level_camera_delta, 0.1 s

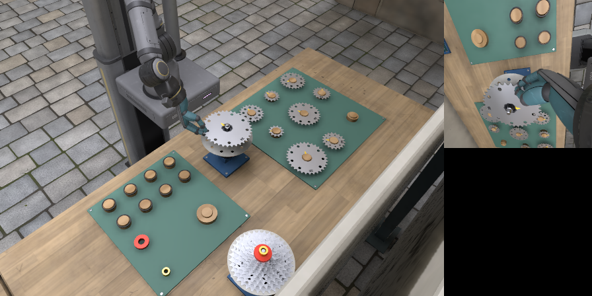R -33 726 691, 93 29 -22, -28 96 5, 0, tips 18 54 94, 18 60 107, 3 61 107. Base. Camera 892, 1 77 64, 100 -1 0

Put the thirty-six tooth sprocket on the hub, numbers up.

R499503500501500494500t499507495i500489498m501493497 B500500500
